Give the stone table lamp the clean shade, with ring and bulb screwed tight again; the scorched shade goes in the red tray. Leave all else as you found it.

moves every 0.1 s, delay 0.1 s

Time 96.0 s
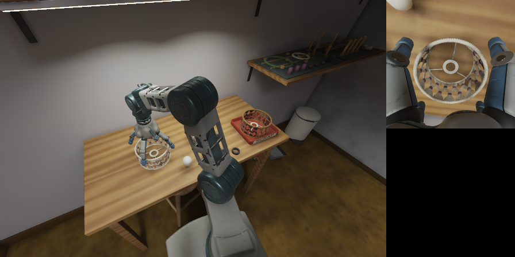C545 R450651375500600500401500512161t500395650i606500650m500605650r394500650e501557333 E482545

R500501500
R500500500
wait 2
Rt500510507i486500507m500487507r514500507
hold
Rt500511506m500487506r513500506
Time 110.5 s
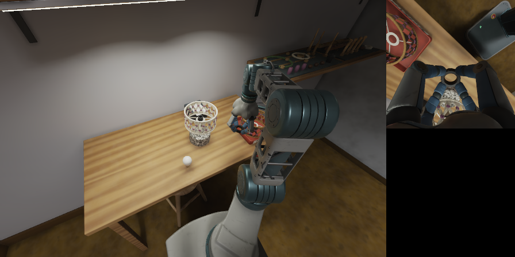C545 R552624386500600501413500451036t500473656i527500656m500528656r473500656e551550314 E482545

R453471524500473500500
R447483527500473500500
R443491528499473500500
R442495529500475500500
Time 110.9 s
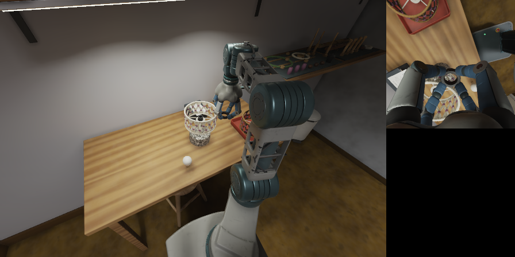C545 R531615396500600500438500421036t500473656i527500656m500527656r473500656e544551325 E482545

R445500527500478500500
R452506524500481500500
R468517516501487501500
R485524508501493501500
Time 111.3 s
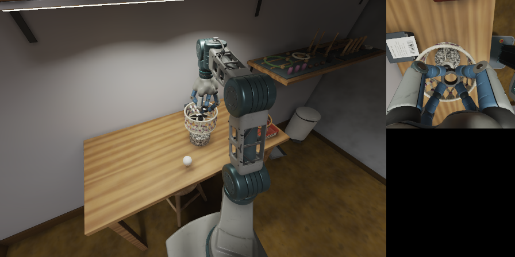C545 R511619406500600500463500407036t500473656i527500656m500527656r473500656e534555337 E482545

R497521501
R500515500
hold
R501502500
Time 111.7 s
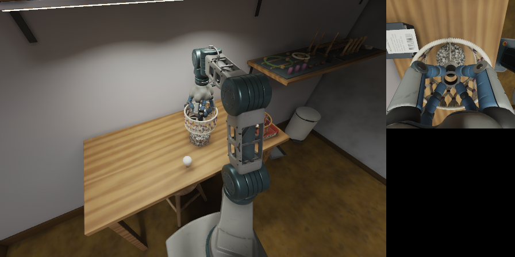C545 R510624406500600500464500407036t500473656i527500656m500527656r473500656e533555338 E482545

hold
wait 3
R500501500
R500502500
R500504500
